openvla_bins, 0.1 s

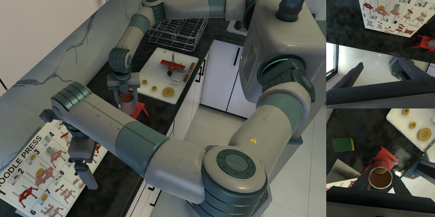R -159 -22 1155, 0 63 77, 99 -8 6, 65. L -185 153 731, 0 64 77, 6 -77 63, 128. Camera 1891, 0 -64 -77

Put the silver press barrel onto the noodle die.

128 130 130 128 128 128 122 128 128 128 128 128 128 255
